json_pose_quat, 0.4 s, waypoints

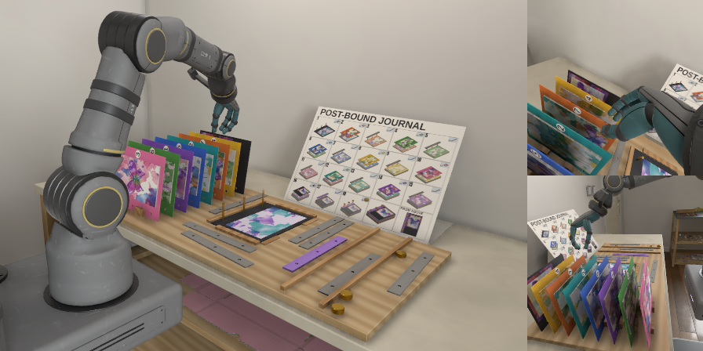R 550 198 1042, -5 42 -91, 100 0 -6, 17, tips 13 24 105, 18 54 105, 3 54 105. Base. Camera -279 -631 1254, 75 60 -28, 64 -77 5
{"arm": {"position": [0.550, 0.198, 1.042], "rotation": [0.171, -0.694, -0.688, -0.130], "gripper": 0.017, "thumb": [0.013, 0.024, 0.105], "index": [0.018, 0.054, 0.105], "middle": [0.003, 0.054, 0.105]}, "base": [0.000, 0.000, 0.000]}

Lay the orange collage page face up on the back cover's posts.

{"arm": {"position": [0.573, 0.249, 1.017], "rotation": [0.183, -0.692, -0.683, -0.146], "middle": [0.004, 0.054, 0.106]}}
